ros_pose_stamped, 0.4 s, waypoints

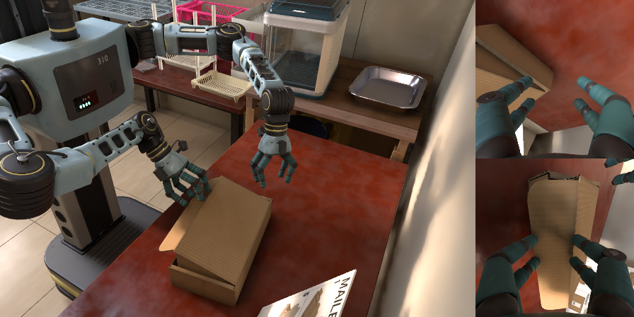R 437 -19 726, 62 9 -78, 77 12 63, 45, tips 19 -30 132, 19 31 131, -19 30 131, -19 -30 131. L 583 149 725, 13 -22 -97, 61 79 -10, 60, tips 19 38 131, 19 -38 131, -19 -38 131, -19 38 131. Base. Camera 845 -535 1352, -38 69 -61, 87 50 2
right_pose: {position: {x: 0.4374, y: -0.0188, z: 0.7263}, orientation: {x: 0.613, y: 0.717, z: 0.251, w: 0.219}}
right_gripper: {position: 0.0449}
right_thumb: {thumb_x: 0.0187, thumb_y: -0.0305, thumb_z: 0.1316}
right_index: {index_x: 0.0186, index_y: 0.0306, index_z: 0.1312}
right_middle: {middle_x: -0.0186, middle_y: 0.0301, middle_z: 0.1309}
right_ring: {ring_x: -0.0186, ring_y: -0.0303, ring_z: 0.1310}
left_pose: {position: {x: 0.5828, y: 0.1492, z: 0.7252}, orientation: {x: 0.315, y: 0.940, z: -0.085, w: 0.097}}
left_gripper: {position: 0.0600}
left_thumb: {thumb_x: 0.0186, thumb_y: 0.0382, thumb_z: 0.1307}
left_index: {index_x: 0.0186, index_y: -0.0380, index_z: 0.1307}
left_middle: {middle_x: -0.0186, middle_y: -0.0378, middle_z: 0.1310}
left_ring: {ring_x: -0.0186, ring_y: 0.0377, ring_z: 0.1309}
base: {forward: 0.0000, left: 0.0000, turn_left: 0.000}

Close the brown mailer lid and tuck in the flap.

right_pose: {position: {x: 0.4381, y: -0.0189, z: 0.7259}, orientation: {x: 0.613, y: 0.717, z: 0.251, w: 0.220}}
right_gripper: {position: 0.0444}
right_thumb: {thumb_x: 0.0185, thumb_y: -0.0300, thumb_z: 0.1309}
right_index: {index_x: 0.0186, index_y: 0.0302, index_z: 0.1312}
right_middle: {middle_x: -0.0186, middle_y: 0.0310, middle_z: 0.1313}
right_ring: {ring_x: -0.0186, ring_y: -0.0304, ring_z: 0.1310}
left_pose: {position: {x: 0.6164, y: 0.1190, z: 0.7166}, orientation: {x: 0.146, y: 0.981, z: -0.081, w: 0.098}}
left_gripper: {position: 0.0603}
left_thumb: {thumb_x: 0.0182, thumb_y: 0.0383, thumb_z: 0.1309}
left_index: {index_x: 0.0186, index_y: -0.0378, index_z: 0.1309}
left_middle: {middle_x: -0.0186, middle_y: -0.0379, middle_z: 0.1312}
left_ring: {ring_x: -0.0186, ring_y: 0.0381, ring_z: 0.1311}
base: {forward: 0.0001, left: 0.0001, turn_left: 0.000}
